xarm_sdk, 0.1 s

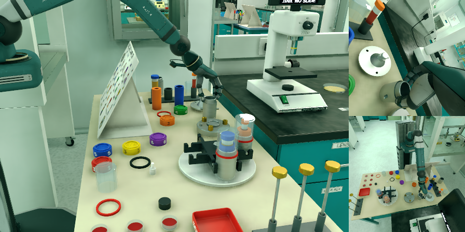R 727 -209 87, 1 -27 -96, 100 4 0, 42, tips 15 17 124, 21 73 125, 4 74 125. Base. Camera 67 -1152 485, 43 81 -39, 88 -47 0
arm.set_servo_cartesian([727.1, -209.2, 86.8, -179.9, 15.4, 92.1])
arm.set_gripper_position(368)
arm.move_thumb(15.3, 16.9, 124.1)
arm.move_index(21.1, 72.9, 125.0)
arm.move_middle(3.7, 73.9, 125.2)
base.move(0.0, 0.0, 0.0)

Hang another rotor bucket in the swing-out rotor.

arm.set_servo_cartesian([727.7, -210.6, 87.3, -180.0, 10.5, 85.6])
arm.set_gripper_position(234)
arm.move_thumb(15.5, 20.9, 123.6)
arm.move_index(21.0, 70.1, 124.5)
arm.move_middle(3.8, 71.5, 124.7)
base.move(0.1, 0.0, 0.0)
